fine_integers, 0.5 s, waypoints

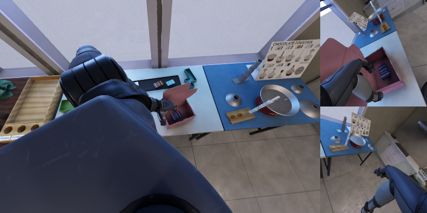R 378 -440 423, 0 0 -100, 100 0 0, 96, tips 15 -12 123, 21 106 124, 4 106 125, -13 107 122, -28 104 102. L 288 242 143, 0 0 -100, -99 13 0, 65, tips 15 -7 125, 23 -88 126, 6 -88 125, -10 -40 66, -21 -39 59. Base. Head 54 64. Camera 87 50 807, 26 35 -90, 81 -59 0
37826,-43965,42324,-22211,-22212,-1,9600,1493,-1202,12307,2112,10564,12424,394,10632,12533,-1255,10667,12163,-2816,10435,10223,28799,24185,14302,-20760,23560,6,6547,1524,-725,12465,2327,-8794,12554,643,-8750,12533,-982,-4026,6552,-2113,-3941,5918,0,0,0,9370,11204

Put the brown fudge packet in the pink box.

37799,-43963,42339,-22216,-22215,-2,9600,1492,-1200,12307,2112,10562,12425,393,10631,12533,-1256,10666,12164,-2816,10434,10224,15340,31443,14266,-23350,21093,-50,5840,1514,-859,12473,2333,-8542,12536,641,-8501,12537,-977,-4024,6566,-2118,-3845,5928,-1,0,2,9367,11203
